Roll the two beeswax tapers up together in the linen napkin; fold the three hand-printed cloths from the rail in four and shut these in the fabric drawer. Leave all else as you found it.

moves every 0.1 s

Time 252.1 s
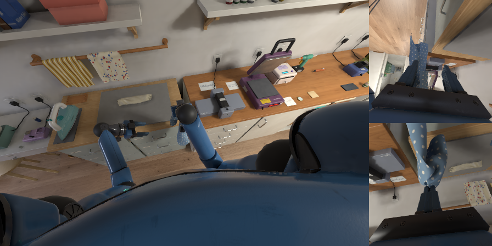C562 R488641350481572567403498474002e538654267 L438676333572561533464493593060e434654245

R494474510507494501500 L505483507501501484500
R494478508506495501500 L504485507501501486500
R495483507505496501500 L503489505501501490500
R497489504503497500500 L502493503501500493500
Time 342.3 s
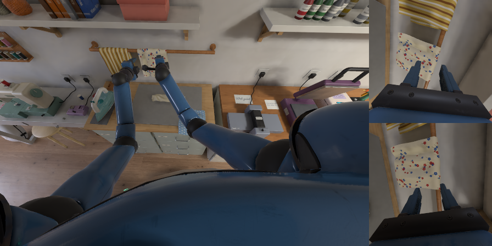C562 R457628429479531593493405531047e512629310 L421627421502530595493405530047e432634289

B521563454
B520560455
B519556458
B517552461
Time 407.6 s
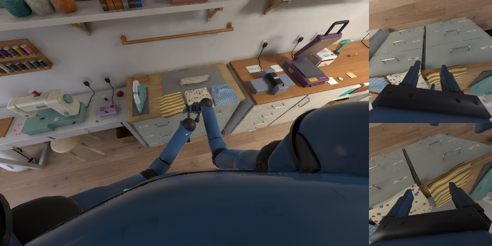C562 R506701379464586535407469481089e542652280 L498698349494590544402487513050e458650256

R497502495510490490500 L480500501501509507500
R497503496510489490500 L481501501501509506500
R497503496509489490500 L481500501501509506500
R497503496509489490500 L482501501501509506500
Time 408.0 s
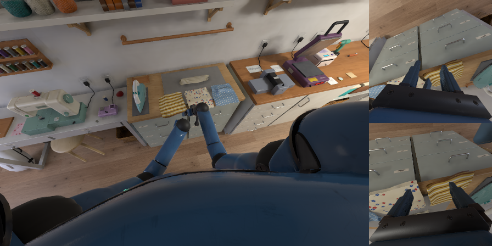C562 R505702378470586542408485465089e542653275 L490698349492589546406478525050e454652253

R498502497510488489500 L482501502501509507500
R498503497510488489500 L482501501501509507500
R497503498510489490500 L482502501501509506500
R497503498510489490500 L482502502501509506500
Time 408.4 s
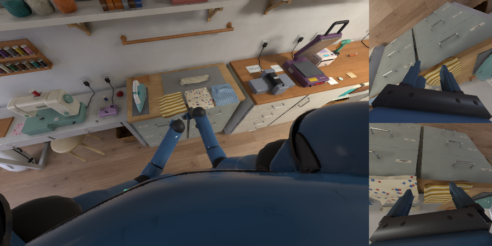C562 R504703376476583551416509446089e542654270 L481699350490587549414468540050e451653250

R498503497509489490500 L482502502501509507500
R497503498509489490500 L482501502501509507500
R497503498510489490500 L483501501501509507500
R497503497510489490500 L482502501500509506500
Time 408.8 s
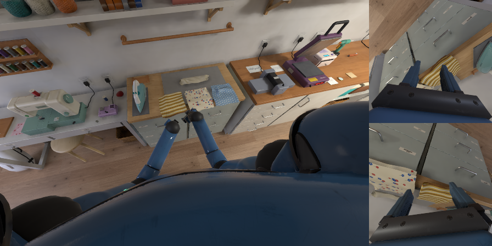C562 R503705375480578559430531436089e543654266 L473700351488585551425459551050e448653247

R497502497510489489500 L482502502501509506500
R497503497509489489500 L481502503501509507500
R497503497508489489500 L481503503501509508500
R497503498508489488500 L481503503502509508500
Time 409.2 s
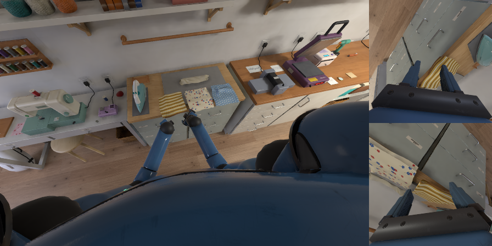C562 R501706374482572566449551431089e544655263 L465701352487583554437451560050e446654245

R497504497508489488500 L481502503502509508500
R497504497508489488500 L482502503502510508500
R497503497508489488500 L481504503502510508500
R497503497508489488500 L481504504501509508500
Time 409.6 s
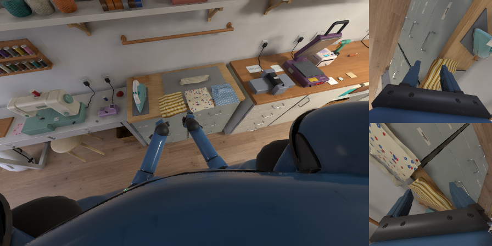C562 R500708373483568571469565431089e545655260 L458702353485580558452443567050e444654242

R497504497508489488500 L481503504501509508500
R497504497508489488500 L481504504502509508500
R496503497507489488500 L481504504502509507500
R497503497507490490500 L483503504502508507500
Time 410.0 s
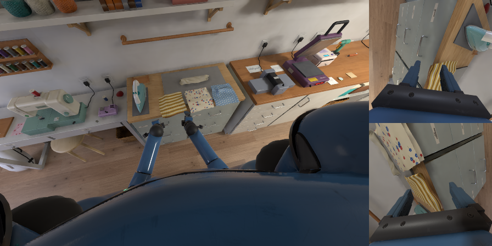C562 R499709372482562576495577436089e546655258 L449704355484577562469437571050e443655240

R498503498506492491500 L486503504501507506500
R498502498505494493500 L489502503501505504500
R498501499503496496500 L492501502501504503500
R499501499501498498500
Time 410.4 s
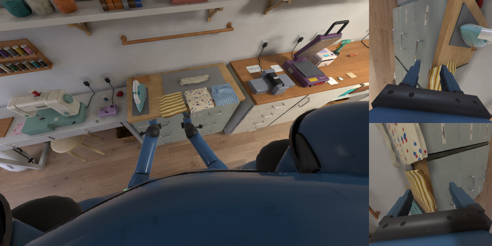C562 R497711371481558579512582444089e546655257 L443705357485575565482433572050e442655239

R500500500
hold
L500500500
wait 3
R501500500
hold
